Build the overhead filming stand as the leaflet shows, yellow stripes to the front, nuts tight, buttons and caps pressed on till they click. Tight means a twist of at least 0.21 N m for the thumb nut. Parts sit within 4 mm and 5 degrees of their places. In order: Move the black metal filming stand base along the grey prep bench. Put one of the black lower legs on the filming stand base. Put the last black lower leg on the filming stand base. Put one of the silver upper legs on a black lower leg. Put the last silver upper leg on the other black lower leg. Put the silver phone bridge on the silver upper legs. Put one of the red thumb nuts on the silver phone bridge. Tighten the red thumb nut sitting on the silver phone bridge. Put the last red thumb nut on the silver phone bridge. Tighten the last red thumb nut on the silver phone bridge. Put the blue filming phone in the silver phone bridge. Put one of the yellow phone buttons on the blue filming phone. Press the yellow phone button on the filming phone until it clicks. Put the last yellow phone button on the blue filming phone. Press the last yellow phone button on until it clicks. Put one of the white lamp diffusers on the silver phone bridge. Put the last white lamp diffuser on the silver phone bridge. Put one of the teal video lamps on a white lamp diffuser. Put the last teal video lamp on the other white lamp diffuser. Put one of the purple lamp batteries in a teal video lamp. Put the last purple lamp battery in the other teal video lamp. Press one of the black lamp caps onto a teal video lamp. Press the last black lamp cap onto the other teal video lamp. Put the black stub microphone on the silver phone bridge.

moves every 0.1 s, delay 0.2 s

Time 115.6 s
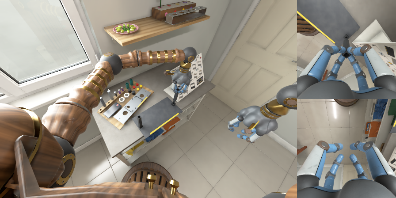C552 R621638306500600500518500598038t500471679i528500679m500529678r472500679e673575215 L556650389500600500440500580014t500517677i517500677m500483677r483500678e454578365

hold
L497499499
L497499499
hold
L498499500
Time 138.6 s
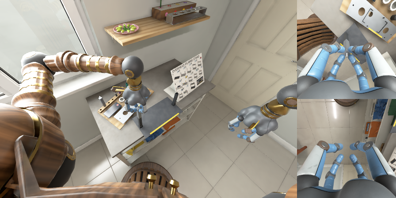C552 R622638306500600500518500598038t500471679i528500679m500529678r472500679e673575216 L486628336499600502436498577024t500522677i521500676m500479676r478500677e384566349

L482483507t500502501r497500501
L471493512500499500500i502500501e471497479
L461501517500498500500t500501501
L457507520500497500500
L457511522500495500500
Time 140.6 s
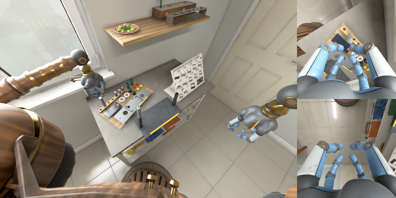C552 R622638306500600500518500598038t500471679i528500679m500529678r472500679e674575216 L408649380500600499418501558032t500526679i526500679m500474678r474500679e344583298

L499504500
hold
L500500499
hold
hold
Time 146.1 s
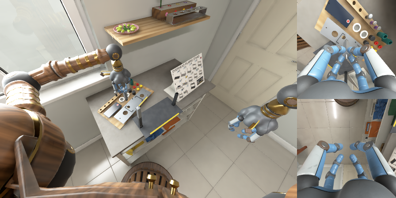C552 R622637306500600500518500598038t500471679i528500679m500529678r472500679e674575216 L462641384499600500426499567015t500517677i517500678m500483677r483500678e372579339

L552484501501505499500
L552485501501505499500e544491528
L552484501500505499500e545488526
L553484501500505499500e548489524
L552484502500504499500e549491521
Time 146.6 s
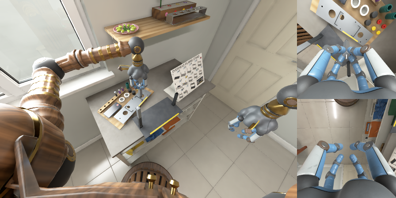C552 R622638306500600500518500598038t500471679i528500679m500529678r472500679e673575215 L489634385500600500432500573015t500517677i517500678m500483677r483500678e390575352

L552485501501504499500e549490518
L552485501501504500500e552491516
L552484501501503500500e551490513
L551484501500503499500e551490510
L551483502e551489507
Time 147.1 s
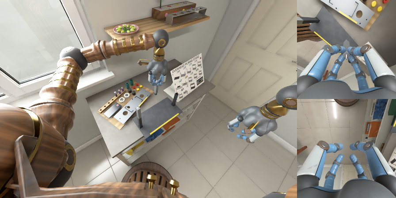C552 R621638306500600500518500598038t500471679i528500679m500529678r472500679e673575215 L518626386499600500438500578015t500517677i517500678m500483677r483500678e417569363

L551484502501501499500e553489505
L550485501e552490502
L542490500501501499500e544493499
L530497500e533498499
L516506501e519504499
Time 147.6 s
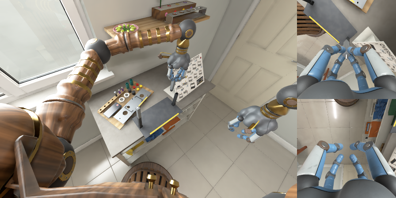C552 R621638306500600500518500598038t500471679i528500679m500529678r472500679e673575215 L549618387499600499441500580015t500517677i517500678m500483677r483500678e450562366

L506510500e509506500
L499512499e503507500
L498508499
Li469498478m500531478r532499477
L499501499
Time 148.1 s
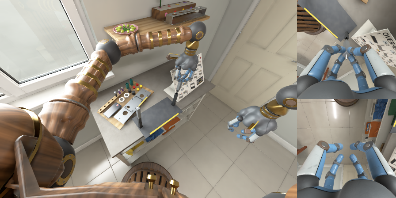C552 R621638306500600500518500598038t500471679i528500679m500529678r472500679e673575216 L556621388500600500441500581015t500517677i517500678m500483677r483500678e455563366

hold
hold
hold
hold
L497498499
hold
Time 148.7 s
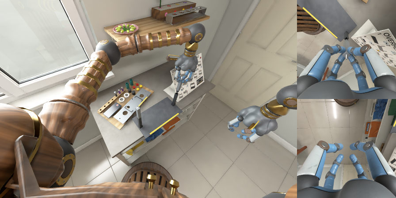C552 R621638306500600500518500598038t500471679i528500679m500529678r472500679e673575215 L556622388500600500441500581014t500517677i517500677m500483677r483500678e454564366

L497499499
hold
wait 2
L499500499
L500502498
L500504498
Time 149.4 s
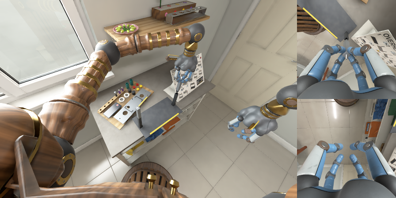C552 R621638306500600500518500598038t500471679i528500679m500529678r472500679e673575215 L556622388500600500441500581014t500517677i517500677m500483677r483500678e454564366

L500504498
L499504498
L499505498501500500500
L498505499
L498505499
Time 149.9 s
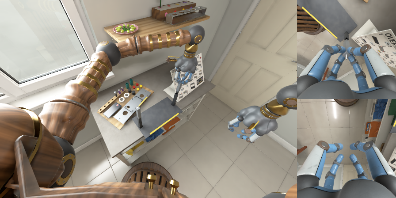C552 R621638306500600500518500598038t500471679i528500679m500529678r472500679e673575215 L556624388500600500441500581014t500517677i517500677m500483677r483500678e454565366

L498504499
L499504499
L499504499
L499505499
L498504499500500500500m500532478r532498477
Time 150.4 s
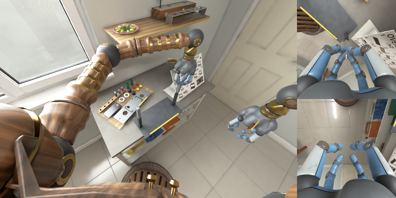C552 R621638306500600500518500598038t500471679i528500679m500529678r472500679e673575215 L556628388500600501441499581014t500517677i517500677m500483677r483500678e454568366

L498504499
L499504499500499500500
L499505499500498500500
L499505499500497500500
L498505499500496500500
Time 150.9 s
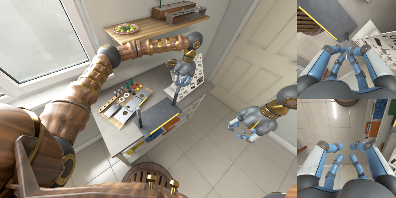C552 R621638306500600500518500598038t500471679i528500679m500529678r472500679e673575215 L556631388500600501440499580014t500517677i517500677m500483677r483500678e454569366

L498504498500496500500
L499504498
L499504499
L499499499
Li468498478m500532477r533498476
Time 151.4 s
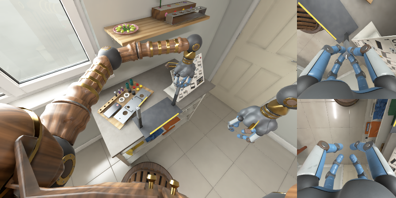C552 R621638306500600500518500598038t500471679i528500679m500529678r472500679e673575216 L556633388499600501436499577014t500517677i517500677m500483677r483500678e455571366

hold
hold
hold
hold
Lt500481488i469498478m500531478r532498477
Lt500491495i484499491m500516491r516499491
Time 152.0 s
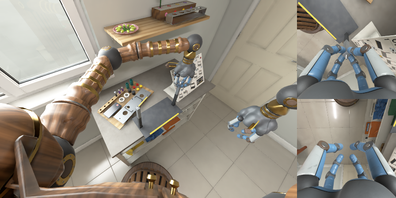C552 R621638306500600500518500598038t500471679i528500679m500529678r472500679e673575216 L556633388499600500436499577014t500517677i517500677m500483677r483500678e455571366

Lt500501500i499500500m500501500r501500500
Li501500500m500499500r499500500
L498500499t500501500i501500500m500499500r499500500
Lt500501499i501500499m500498499r499500499
Lt500503499i503500499m500497499r497500499
Lt500506500i506500500m500494500r493500500
Lt500506501i506500501r493500501
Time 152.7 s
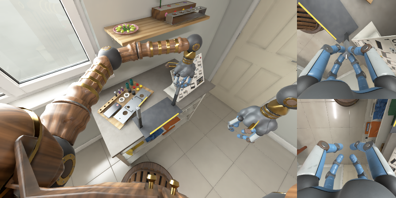C552 R621638306500600500518500598038t500471679i528500679m500529678r472500679e673575216 L556633388499600500436499577020t500520677i520500678m500480678r481500678e454571366

Lm500496501r495500501
Lt500501501m500498501
L499496499
L499491499t500500501
L498482499
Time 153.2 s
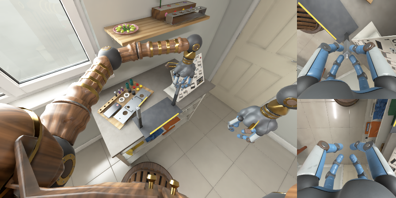C552 R621638306500600500518500598038t500471679i528500679m500529678r472500679e673575215 L556633388499600500436499577032t500526678i526500678m500475678r474500679e454571366

L498473499
L498471499
L499476499e505485500
L499484499e504489500
hold
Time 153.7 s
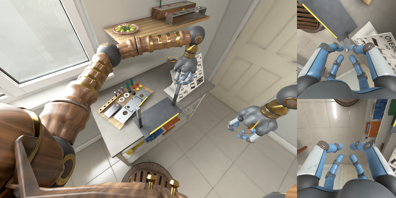C552 R621638306500600500518500598038t500471679i528500679m500529678r472500679e673575215 L556623388500600501436499577033t500526679i526500678m500474678r474500679e455566366

hold
hold
hold
Lt500501500i502500501m500499501r499500501
Lt500514505i519500507m500486505r483500506
Lt500541508i563500507m500458508r437500507
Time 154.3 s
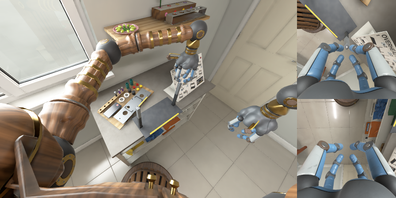C552 R621638306500600500518500598038t500471679i528500679m500529678r472500679e673575215 L556619388499600500436499577033t500526679i526500679m500474679r474500679e455563366

Lt500558505i589500495m500433503r411500495
Lt500559497i597500472m500432495r402500473
Lt500544492i565500471m500454492r435500471
Lt500528493
Li511500491r488500491
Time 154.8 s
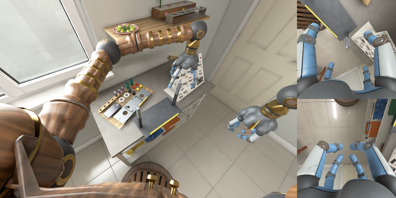C552 R621638306500600500518500598038t500471679i528500679m500529678r472500679e673575215 L556619388499600500436499577168t500592684i625500672m500404683r375500673e455563366

Li503500497m500497499
hold
L497500499t500498500
L491504500
L483508502500502500500
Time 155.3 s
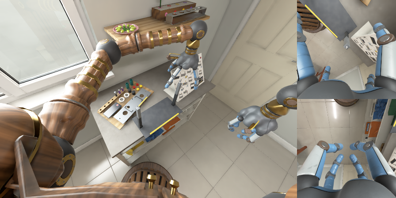C552 R621638306500600500518500598038t500471679i528500679m500529678r472500679e673575215 L556619388499600500436499577196t500612679i645500658m500391679r355500659e455563366

L472514504500505499500
L465519505500508499500
L460522506500512500500e465514499
L459522506500516500500e465512498
L461522505500518500500e467512497
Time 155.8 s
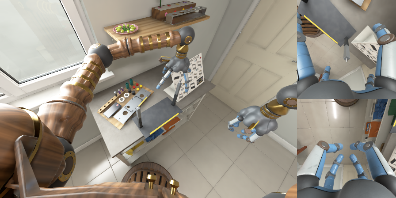C552 R621638306500600500518500598038t500471679i528500679m500529678r472500679e673575215 L544627390500600501444500583196t500610679i646500658m500390679r355500659e444568367

L463521504499518501500e471513496
L466518504499518500500e472510495
L468518504500518500500
L468517503500517500500
L469518502500517500500
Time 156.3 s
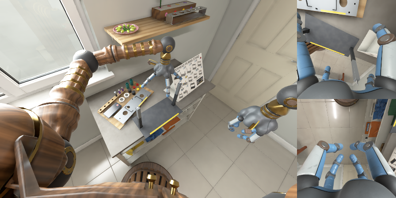C552 R621638306500600500518500598038t500471679i528500679m500529678r472500679e673575215 L524639393501600500475500597196t500610679i646500658m500390679r355500659e425575364

L469519501500518500500
L470518500500518500500e478505493
L470519498500517501500
L470520497500517500500
L470521495500518500500
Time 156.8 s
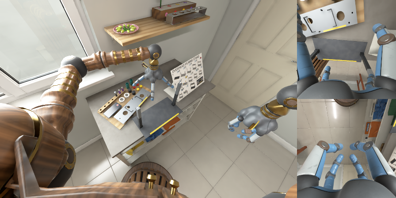C552 R621638306500600500518500598038t500471679i528500679m500529678r472500679e673575215 L507650394500600500513500599196t500610679i646500658m500390679r355500659e408580359

L469522495500518500500
L467524494500517500500
L464525492500517500500
L462528491500516500500e472508483
L459530491500514500500e471508481
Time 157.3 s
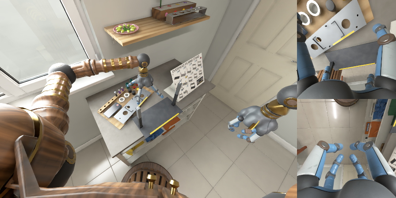C552 R622638306500600500518500598038t500471679i528500679m500529678r472500679e673575215 L489663391500600500546500589196t500610679i646500658m500390679r355500659e393586351

L459531491500510500500e470511478
L462529490500505500500e475512479
L474523493500502500500
L486517496
L494510498
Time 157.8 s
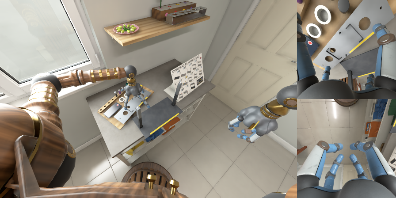C552 R622638306500600500518500598038t500471679i528500679m500529678r472500679e674575215 L471678387501600500560500580196t500610679i646500658m500390679r355500659e380590342

L498505499
L500502499
hold
hold
hold
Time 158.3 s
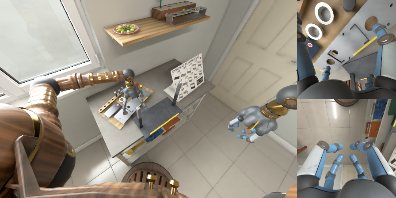C552 R622638306500600500518500598038t500471679i528500679m500529678r472500679e673575215 L469683386500600500560500580196t500610679i646500658m500390679r355500659e378593339

hold
hold
L500500499
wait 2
L499500500
L499504501
L499508501500499500500
L499512501
L499514501500499500500
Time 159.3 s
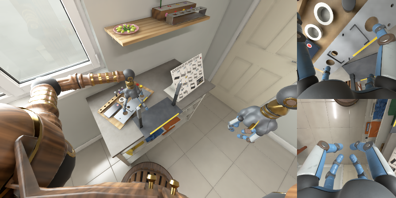C552 R622638306500600500518500598038t500471679i528500679m500529678r472500679e673575215 L469684387500600499560500580196t500610679i646500658m500390679r355500659e378594340

L499514500
L499512499501499500500
L500510499
L499507499
hold
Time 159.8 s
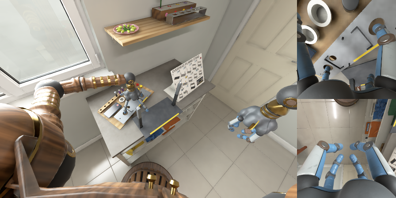C552 R622638306500600500518500598038t500471679i528500679m500529678r472500679e673575215 L469692387500600500558500581196t500610679i646500658m500390679r355500659e380598339

hold
Lt500497500m500503500
Lt500491500m500508500
Lt500488500m500512500
Lm500507500
Lt500495502i498500502m500510503r500500499
Lt500482504i494500505m500529505r503500502
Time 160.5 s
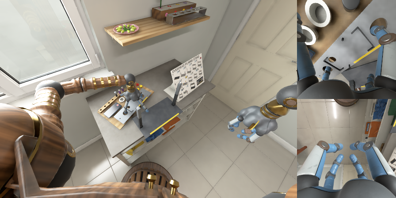C552 R622638306500600500518500598038t500471679i528500679m500529678r472500679e673575215 L469693387500600500558500581181t500600679i646500658m500400679r355500659e380599339

Lt500469504i492500506m500549503r506500505
Lt500467503i492500506m500551501r507500505
Lt500464501i492500506m500552499r506500504
L500497500i492500505r504500503
L500493500i492500505
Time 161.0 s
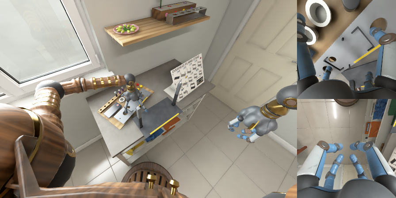C552 R622638306500600500518500598038t500471679i528500679m500529678r472500679e673575216 L469693387500600500558500581177t500599680i637500664m500403681r367500668e380599339

L499488499i492500505r498500499
L499483499t500465501i492500504
L499483499t500466501i493500504r501500500
L499483499i493500504m500551499
L499488499t500467501m500550499r501500501
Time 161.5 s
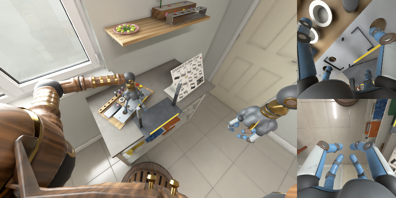C552 R622638306500600500518500598038t500471679i528500679m500529678r472500679e673575215 L469689387500600500558500581177t500598680i626500671m500402680r370500671e379597339

Li495500503m500549499r505500503
Lt500467502i495500503
Lt500466502m500552499r502500501
L500497499r502500501
L503490498
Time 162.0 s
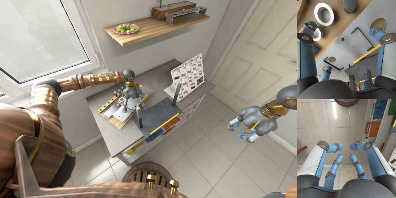C552 R622638306500600500518500598038t500471679i528500679m500529678r472500679e673575215 L469685387500600500558500581177t500598680i618500676m500402680r375500673e378595339

L507482497500501500500
L512472496500502500500t500465502r502500501e506485510
L517464494500502500500e509481513
L520457493500504500500e511479514
L522452493499505500500e513477515
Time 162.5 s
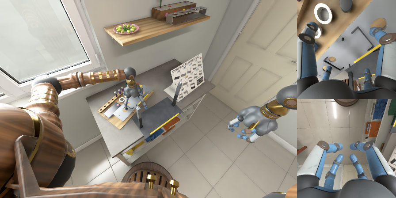C552 R622638306500600500518500598038t500471679i528500679m500529678r472500679e674575215 L472678386500600500559500581177t500599680i616500677m500403680r377500674e379591341

L523451493499506500500r502500501e516476516
L523451492499507500500e516477515
L523452492500507500500e518476515
L523452492500507500500e518475514
L523453491499508500500e521475514
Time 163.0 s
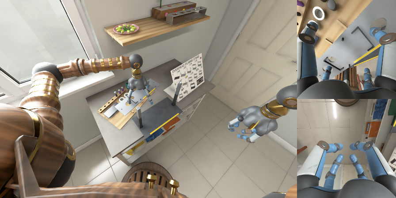C552 R622638306500600500518500598038t500471679i528500679m500529678r472500679e673575215 L485654383500600500567500574177t500599680i616500677m500403680r379500675e386579349

L523454490499508500500e521475513
L524457489500506499500e523479512
L525461486500505499500e524480512
L527466483499505500500e525481511
L528472480499504500500e527485511
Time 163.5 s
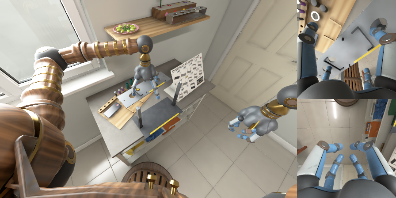C552 R622638306500600500518500598038t500471679i528500679m500529678r472500679e673575215 L498629378500600500576500564177t500599680i616500677m500403680r379500675e396565356

L531478477500503500500e530489511
L532483475500502500500e533491511
L528494476e529498509
L521500482e521500506
L511507489e511503503
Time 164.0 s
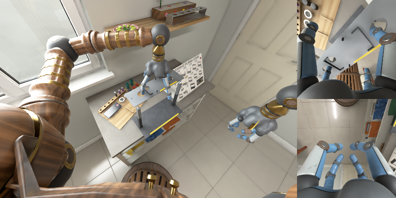C552 R621638306500600500518500598038t500471679i528500679m500529678r472500679e673575215 L516616366500600499581501559177t500599680i616500677m500403680r379500675e414558362

L504510494500501499500
L501509497
L499507498
hold
hold
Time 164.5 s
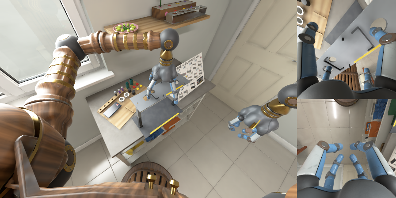C552 R621637306500600500518500598038t500471679i528500679m500529678r472500679e673574215 L521619362500600499581501558177t500599680i616500677m500403680r379500675e417558363

hold
hold
hold
L498498499
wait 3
L498499499
L498500499
L498502498
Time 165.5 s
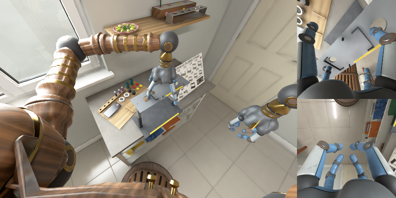C552 R621637306500600500518500598038t500471679i528500679m500529678r472500679e673574215 L521621362500600499581500558177t500599680i616500677m500403680r379500675e417559363

L498502498
L498503499
L498503499
L498503499
L498503499
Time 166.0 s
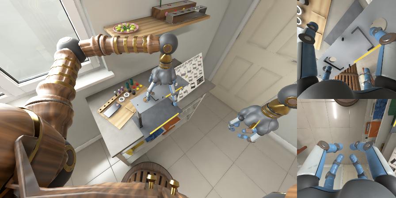C552 R621637306500600500518500598038t500471679i528500679m500529678r472500679e673574215 L521623362500600499581500558177t500599680i616500677m500403680r379500675e417560363

L498503499
L499504499
L499505499
L498505498
L498505499
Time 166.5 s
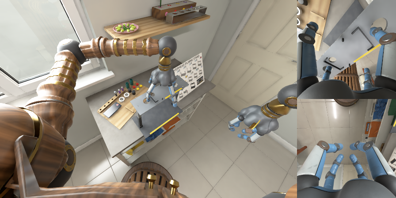C552 R621637306500600500518500598038t500471679i528500679m500529678r472500679e673574216 L521626362502600500581499558177t500599680i616500677m500403680r379500675e416563363

L499498499500500500500
L499496499500500501500
hold
hold
hold
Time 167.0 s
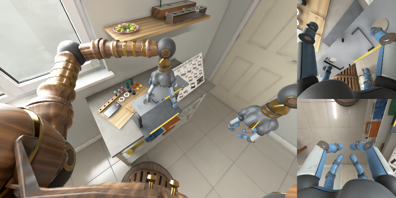C552 R621637306500600500518500598038t500471679i528500679m500529678r472500679e673574216 L521626362502600500581498558176t500599680i616500677m500403680r379500675e416563363

hold
hold
L499496499499500501500
L499493499
L499492499
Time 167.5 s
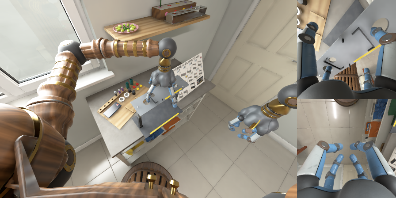C552 R621637306500600500518500598038t500471679i528500679m500529678r472500679e673574215 L521626362501600500581500558176t500599680i616500677m500403680r379500675e417563363

L498492499
L498492499
L498492499
L499492499
L499494499499500499500
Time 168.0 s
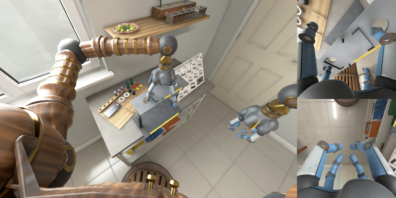C552 R621637306500600500518500598038t500471679i528500679m500529678r472500679e673574215 L521623362500600499581501558176t500599680i616500677m500403680r379500675e417561363

L498497500498500499500
L497498500497500499500
L498498500497500499500
L498499500497499499500
L498499501497499500500
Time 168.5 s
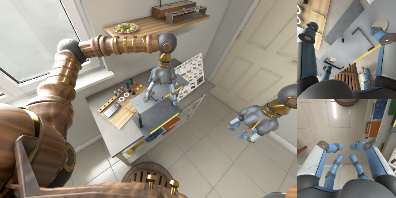C552 R621637306500600500518500598038t500471679i528500679m500529678r472500679e673574215 L521622362501600496581502558176t500599680i616500677m500403680r379500675e416562363

L498498501497500500500
L498498500497500499500
L498500499498500499500
L498502499
L498503499
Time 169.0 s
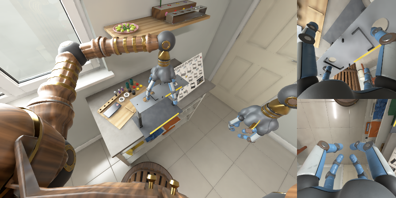C552 R621637306500600500518500598038t500471679i528500679m500529678r472500679e673574215 L520623362502599490581504559176t500599680i616500677m500403680r379500675e415565363

L499503499t500464502m499550499r501500500e501499501
L499503499
L499502499
L498501499r503500501
L498503499
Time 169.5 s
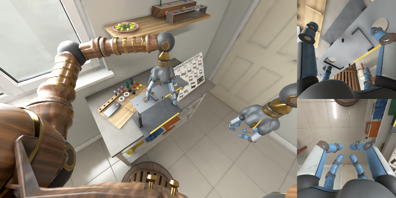C552 R621635306500600500518500598038t500471679i528500679m500529678r472500679e673573215 L521624362502599490581504559176t500598680i616500677m500403680r381500676e415564363

L498503499
L499503499
L499503499
L499503499
L498503499
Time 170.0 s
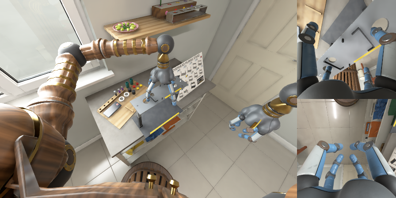C552 R621635306500600500518500598038t500471679i528500679m500529678r472500679e673573215 L521626362502599490581504559176t500598680i616500677m500403680r383500677e415565363

L498503499
hold
L499498499500500500500
hold
hold
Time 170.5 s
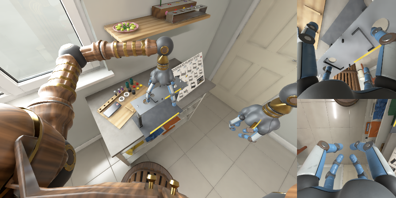C552 R621635306500600500518500598038t500471679i528500679m500529678r472500679e673573216 L521628363503599490581504559176t500598680i616500677m499403680r383500677e415567363

hold
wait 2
Lt500466502m501548500r501500500
L498500499499500501500t500484502m501523502
Lt500501500m499500500r499500500
Lm499499500r499500500
